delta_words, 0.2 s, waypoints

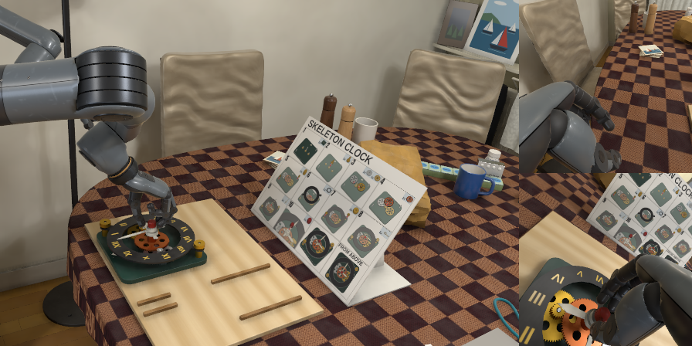R -172 643 1014, 2 100 -1, 93 -2 38, 23, tips 16 27 124, 25 67 124, 6 67 125, -13 40 66. L -365 561 1308, 45 84 -29, -40 -10 -91, 13, tips 16 -26 123, 25 -67 125, 6 -43 74, -13 -40 67. Base. Camera 736, 5 44 90, 99 -11 0

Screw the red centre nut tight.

R near 1 ccw 25 open 1t500500500i500500500m500501500r500500500 L right 0 open 1t500500500i499500500m500500500r500500500 B500500500
